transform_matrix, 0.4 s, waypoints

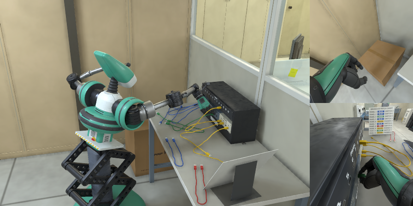R 721 -349 867, 47 -40 -79, -66 -75 -2, 0, tips 6 40 122, 15 61 127, 6 45 63, -10 43 56, -22 41 51. L 488 346 962, 14 -17 -97, -76 -65 0, 14, tips 15 -27 124, 15 -68 126, 6 -43 74, -10 -40 66, -21 -39 59. Base. Camera -875 -1395 1776, 64 65 -41, 72 -70 0
right matrix: 0.587 -0.663 0.465 0.721 -0.532 -0.749 -0.395 -0.349 0.610 -0.015 -0.792 0.867; gripper: 0.000; thumb: 0.006 0.040 0.122; index: 0.015 0.061 0.127; middle: 0.006 0.045 0.063; ring: -0.010 0.043 0.056; little: -0.022 0.041 0.051
left matrix: 0.631 -0.763 0.143 0.488 -0.743 -0.647 -0.171 0.346 0.223 0.001 -0.975 0.962; gripper: 0.014; thumb: 0.015 -0.027 0.124; index: 0.015 -0.068 0.126; middle: 0.006 -0.043 0.074; ring: -0.010 -0.040 0.066; little: -0.021 -0.039 0.059
base: 0.000 0.000 0.000

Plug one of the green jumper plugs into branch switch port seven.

right matrix: 0.589 -0.656 0.471 0.722 -0.528 -0.754 -0.390 -0.348 0.612 -0.019 -0.791 0.863; gripper: 0.002; thumb: 0.006 0.037 0.122; index: 0.015 0.064 0.126; little: -0.021 0.041 0.052
left matrix: 0.631 -0.763 0.141 0.490 -0.744 -0.647 -0.170 0.345 0.220 0.003 -0.975 0.962; thumb: 0.015 -0.026 0.124
